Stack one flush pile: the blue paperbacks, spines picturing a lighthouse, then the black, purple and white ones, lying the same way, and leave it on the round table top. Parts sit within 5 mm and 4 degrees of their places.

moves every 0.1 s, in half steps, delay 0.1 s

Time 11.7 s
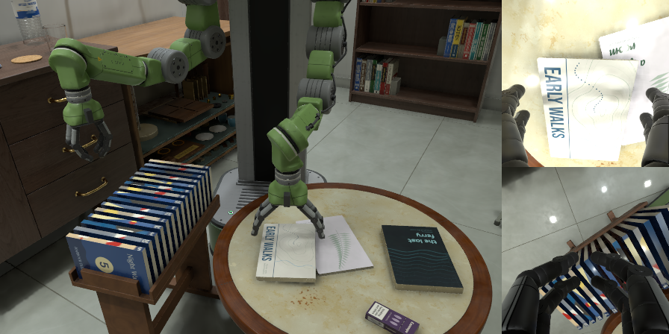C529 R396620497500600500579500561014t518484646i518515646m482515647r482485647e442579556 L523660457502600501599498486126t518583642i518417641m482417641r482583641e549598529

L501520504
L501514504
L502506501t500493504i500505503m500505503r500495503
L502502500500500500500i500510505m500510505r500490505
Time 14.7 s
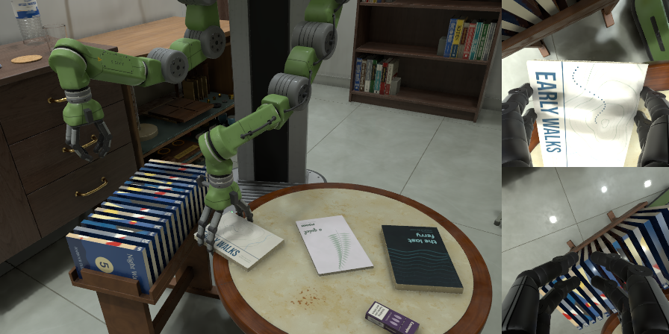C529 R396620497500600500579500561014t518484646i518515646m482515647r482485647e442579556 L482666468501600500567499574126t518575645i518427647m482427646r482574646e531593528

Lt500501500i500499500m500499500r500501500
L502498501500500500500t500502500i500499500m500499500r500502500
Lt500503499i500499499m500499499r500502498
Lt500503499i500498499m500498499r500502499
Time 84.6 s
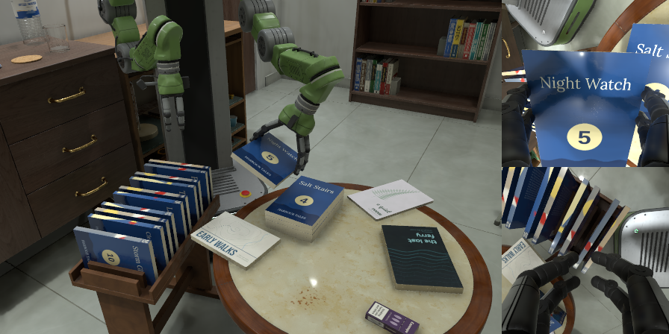C529 R446616529499599488481511598015t518485647i518515646m482515646r482485647e407581595 L522629501459591510577540450126t519575645i518426646m482426646r482575645e523569568

R471564530511552495500 L568540483488504454500
R472568528512550497500 L566544483487504456500
R475572525510546498500 L562546484488504462500
R482570519506532499500 L549546490491504473500i500543506m500538506
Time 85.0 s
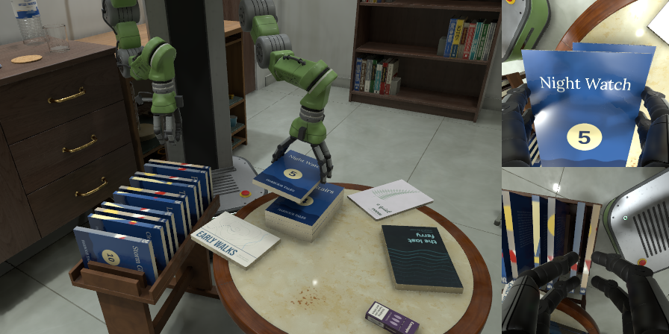C529 R439633535500600498524502597015t518485647i518515646m482515646r482485647e404588603 L540640497493600503583507445126t519575646i518426646m482426646r482575646e521576569

R490558511504518499500 L533540492494502485500
R495534505502508500500 L516524498
L504506499497500497500
hold
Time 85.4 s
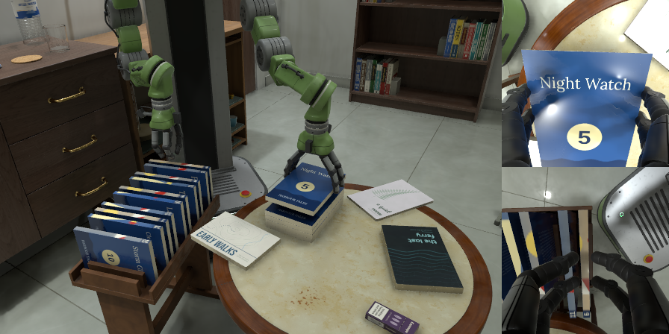C529 R438642537500600500532500595015t518485647i518515646m482515646r482485647e404590605 L545646495500600501583501444126t519575646i518426646m482426646r482575646e522577568

hold
R500498502
hold
L498496500
hold
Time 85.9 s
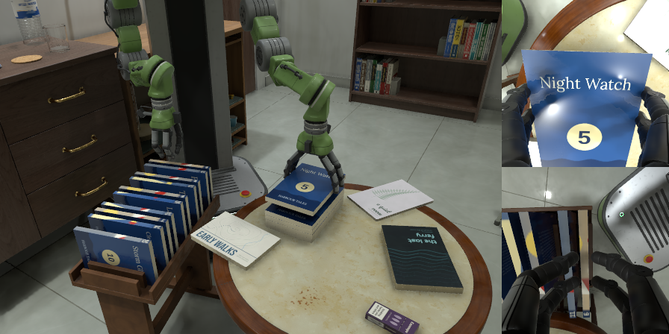C529 R438641537500600500532500595015t518485647i518515646m482515646r482485647e404590605 L544646495500600501583500444126t519575646i518426646m482426646r482575646e521577569

hold
hold
R502518501 L500512500
R506536500 L500524498
R506540499 L500526500
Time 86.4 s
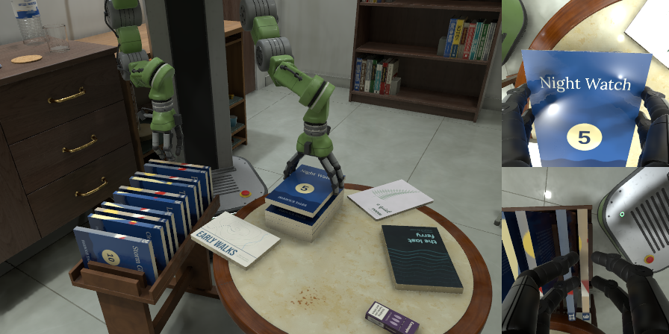C529 R439644537500600500532500595015t518485647i518515646m482515646r482485647e404590605 L544648495500600501583500444126t519575646i518426646m482426646r482575646e521577568

R504532499 L500520500
R502522501 L498514500t500471506i500542507m500537507
R502514501t500503500i500498500m500498500r500502500 L499508502t500478506i500531507m500528507r500468507
R500510502t500505500i500496500m500496500r500498501 L500502500t500493502i500510503m500509503r500489503
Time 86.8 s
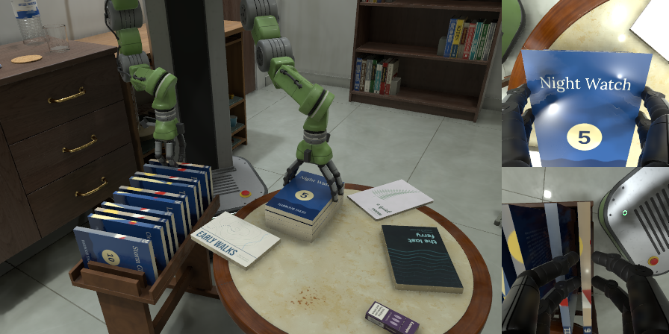C529 R440650536500600500532500595015t518485647i518515646m482515646r482487646e403592605 L544653495500600501583500444126t519575646i518426646m482426646r482575646e522577567

Rt500505500i500499500m500501500r500497501 Lt500501500i500500501m500500501r500501500
Ri500501500m500501500 Lt500501500i500499500m500499500r500501500
Rt500509496i500487495m500487495r500511496 Lt500502500i500499500m500499500r500502500
Rt500517491i500473487m500472487r500522489 Lt500502499i500499499m500499499r500502499
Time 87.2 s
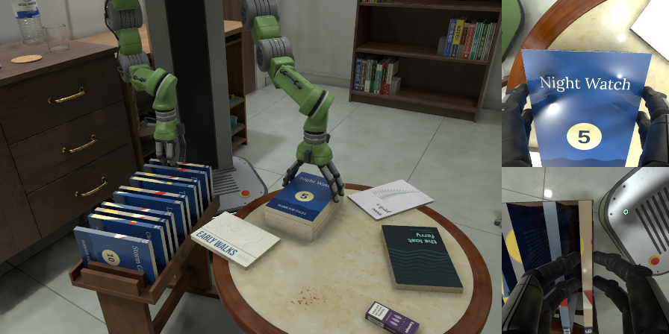C529 R440651537500600499532501595012t518488647i518516647m482516647r482488645e403592605 L544653495500600501583500444126t519577645i518423645m482423645r482577645e522577567

Rt500523486i500464479m500464479r500531482 Lt500505497i500496497m500496497r500504497
Rt500522487 Lt500507496i500493495m500493495r500506496
Ri500466480m500466480 Lt500505497i500495497m500495497r500505497
Rr500529483 Lt500502498
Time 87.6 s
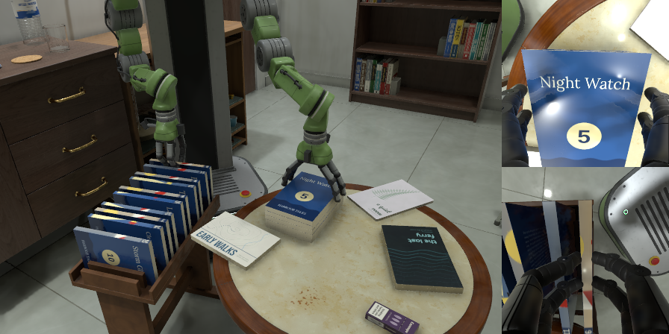C529 R440651537500600499532501595007t518490646i518514646m482514646r482490644e403592605 L544653495500600500583500444126t519583642i518418642m482418642r482582642e522577567

Lt500499500
hold
R498500500 L500496502
R498490500 L500484502
R498478499 L498470500500500502500
R500464498 L493460504502498510500
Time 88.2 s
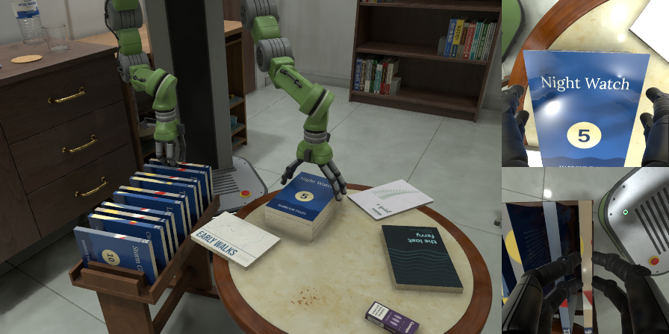C529 R440650536500600500532500595007t518490646i518513646m482514646r482490644e403592605 L544652495500600500583500444126t519583641i518416641m482417641r482583641e522577568

R500452500 L489454505504498515500
R500442500 L477456508505498521500
R500430500 L464460511507496527500
R504418499 L458466515507496529500e509490496
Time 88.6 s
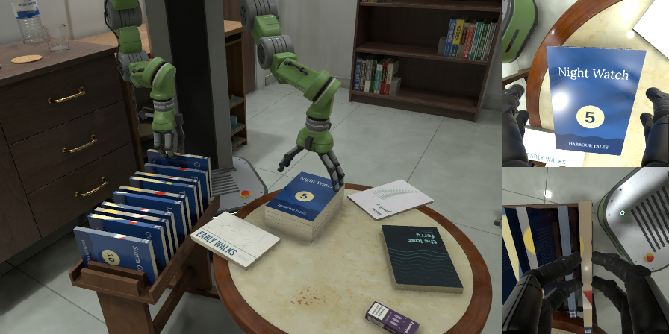C529 R440641536500600500532500595007t518490646i518513646m482513646r482490645e404590604 L541643496490599502583510445126t519583641i518417641m482417641r482583641e523575567

R514412497 L458468515507498529500e511494495
R540412488 L460468514508498531500
R565414479 L460470512508496533500
R572420475498492500500 L460472514508496533500
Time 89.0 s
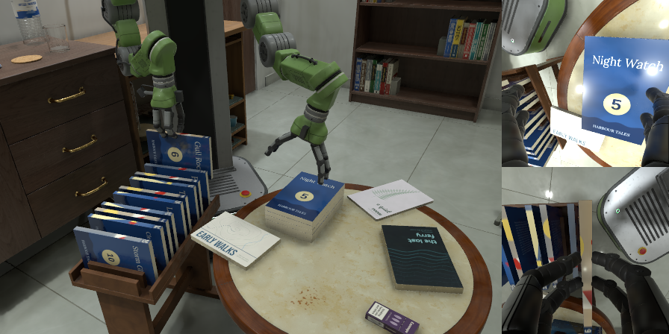C529 R444622535500600500532500595007t518490646i518513646m482513646r482490645e406584598 L532635499469595507580530448126t519583641i518417641m482417641r482583641e525573567

R568428474496480501500 L462472514508496531500
R550444477492464502500 L460472514508496531500
R531458476488450501500 L460472512508498533500
R518470473488444501500 L462472514508498533500
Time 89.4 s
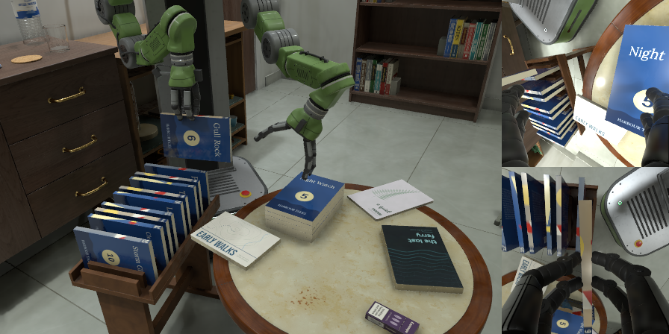C529 R458608529498600497517504598007t518490646i518513646m482513646r482490645e414574587 L523629501448585510572550453126t519583641i518417641m482417641r482583641e527570566

R513474472488444503500 L462472514508496531500
R513476472486444503500 L462474514508496531500
R511478472486444502500 L462472512508496531500
R510478475486444502500 L462472512508496531500
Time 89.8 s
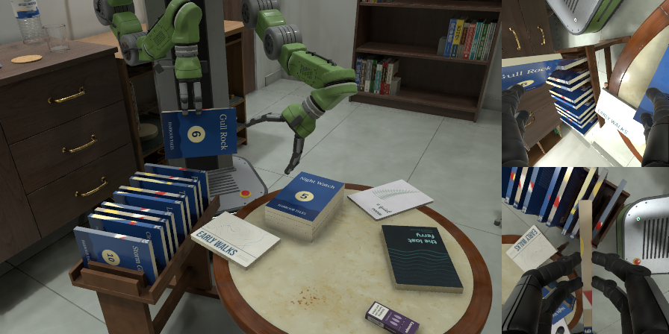C529 R462602522499599487475512596007t518490646i518513646m482513646r482490645e416572584 L514623504429569513559569458126t519583641i518417641m482417641r482583641e528567566

R510478475486444503500 L460472514508498531500
R510478473486444503500 L458472515508498531500
R510478473486446503500 L458472515507498529500
R510476473486446503500 L456470515507496529500
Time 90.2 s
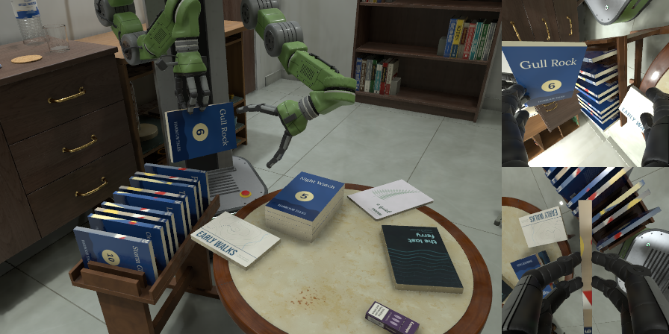C529 R464598516504598479436519575007t518490646i518513646m482513646r482490645e417571582 L505616506415551515543583463126t519583641i518417641m482417641r482583641e529565566

R509476471486444503500 L456470515507496527500
R511476470488446503500 L460474514506498525500
R511476470488448503500 L464476513504498522500
R509476471488456501500 L468478510503498518500e488510511
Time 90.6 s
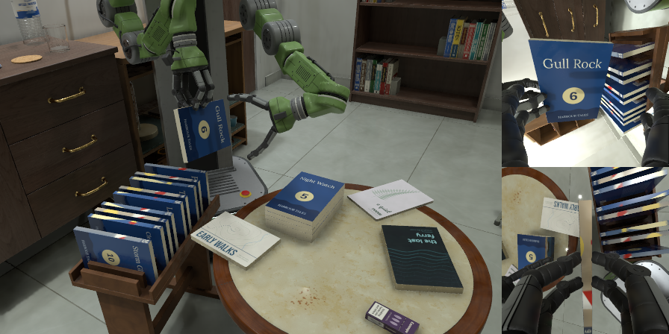C529 R467593508512595473409522536007t518490646i518513646m482513646r482490645e419569579 L494609509406530515524592469126t519583641i518417641m482417641r482583641e526564568

R508478475492466500500 L473482509503500514500e490510509
R505486486496482501500 L485488506
Re499490502 L495496503500500502500
R499498502498500499500
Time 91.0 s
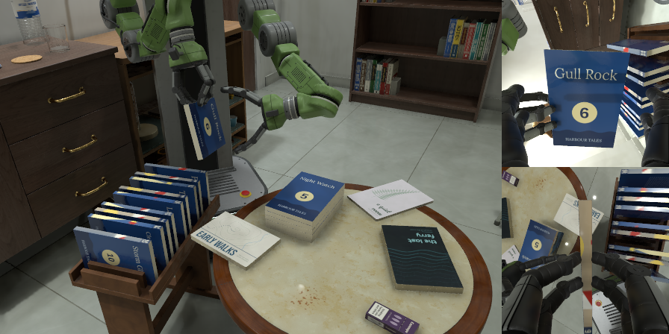C529 R469589504517594472404522515007t518490646i518513646m482513646r482490645e420567577 L490606511404523515518594471126t519583641i518417641m482417641r482583641e524566570

hold
L500498502
hold
hold
L479504505
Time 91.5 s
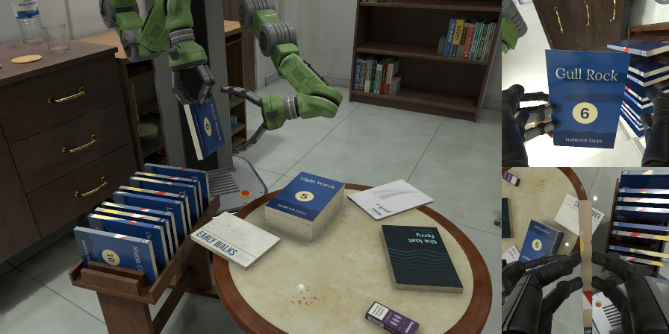C529 R469589504518594471404523515007t518490646i518513646m482513646r482490645e419568578 L490606511404522515517594471126t519583641i518417641m482417641r482583641e525566570

L456510507498500499500
L449512509497500497500
L453510508497498497500
L463508508
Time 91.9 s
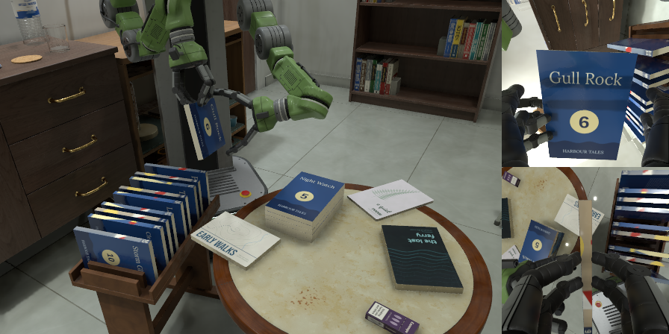C529 R469589504518594471404523515007t518490646i518513646m482513646r482490645e419568578 L483608512404524515519593470126t519583641i518417641m482417641r482583641e521569573

L472506505t500497502i500505503m500503502r500497502
L484502502t500492505i500510505m500509505r500491505
Lt500489505i500514505m500512505r500487505
Lt500490503i500513503m500512504r500488504
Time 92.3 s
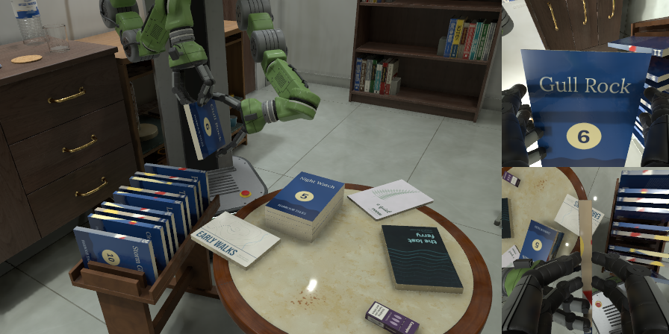C529 R469589504518594471404523515007t518490646i518513646m482513646r482490645e419568578 L476609512404525514519593469126t519580643i518420644m482419643r482581643e518572575

Lt500497500i500500501m500500501r500501500
Lt500494502i500515505m500514505r500486505
Lt500483505i500532508m500531508r500469508
Lt500475506i500545507m500544507r500457507
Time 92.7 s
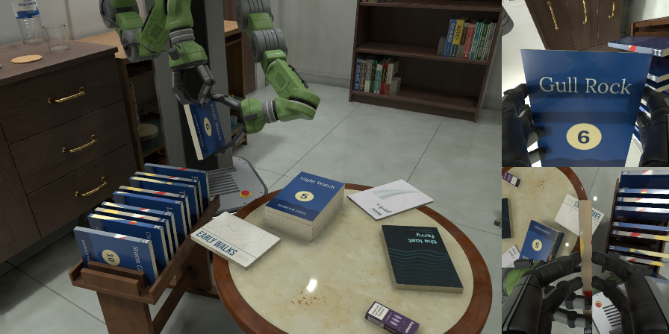C529 R469589504518594471404523515007t518490646i518513646m482513646r482490645e419568578 L476609512404524514519593469126t519575645i518423645m482423645r482576645e518572575

R500498502t500516492i500473486m500473486r500523488 Lt500474506
Rt500506498i500490497m500490497r500508497 Lm500541506
Rt500499500i500501500m500501500r500499500 Li500542506m500540506
Rt500499500m500501500r500499500
Rt500499499i500502499m500501499r500499499
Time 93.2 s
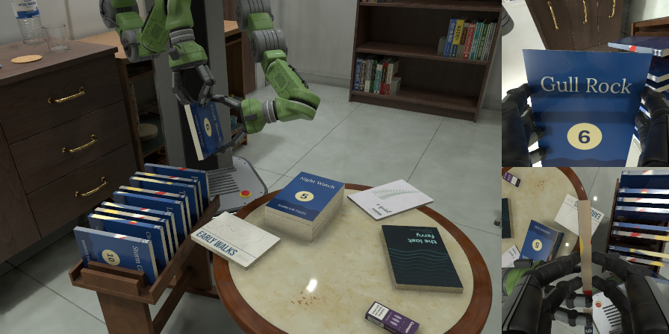C529 R469589504518594471404523515012t518488646i518516647m482516647r482488645e419568578 L476609512404524514519593470126t519575645i518426646m482426646r482575645e518572575

Rt500498499i500502499m500501499r500498499
Rt500498500m500502500r500497500
Rt500498500i500502500r500498500
R499496502i500501500m500501500
R494474510t500498500
R487456514t500499501i500499501m500498500r500499502e505490495 L502498501
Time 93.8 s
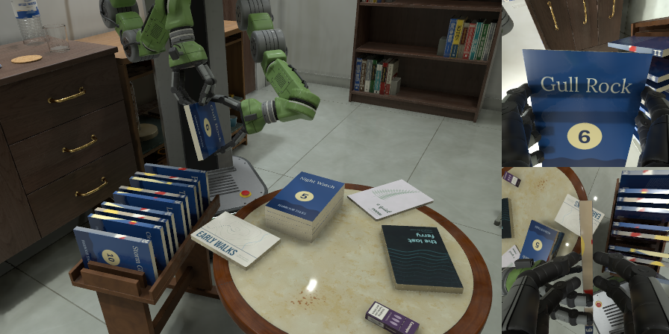C529 R469589504518594471404523515017t518485646i518518646m482518647r482486645e419568578 L476610512404524514519593470126t519575645i518426646m482426646r482575645e518572575

R472474503502508500500t500502500i500497500m500495499r500500501e500498494 L516504498498500499500
R457506486506518499500t500510496i500486495m500485494r500512496e497504497 L530510494497502497500
R449534472508532498500t500501500i500498500m500498500r500501500e496512491 L545514489497502486500e519482477
R445552464510544498500t500497501m500503501r500497501 L556518486494502475500
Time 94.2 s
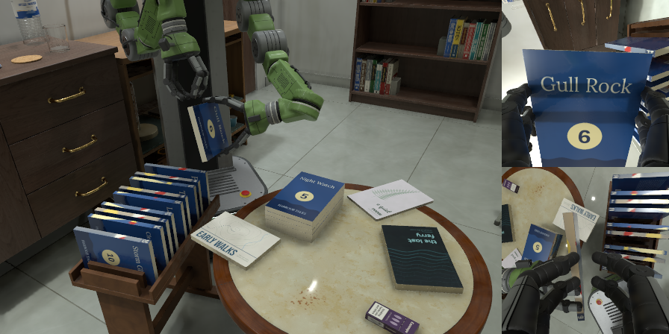C529 R463585504517594471405523521010t518488645i518514645m482513645r482487645e419567577 L480611512404526514520593469126t519575645i518426646m482426646r482575645e519572574

R443558463512550497500m500507503r500493503 L566520483491504465500
R445556463512552497500 L570524484490504459500
R447552464510552498500 L570524484489504457500
R448550466510552498500 L568522483489504455500
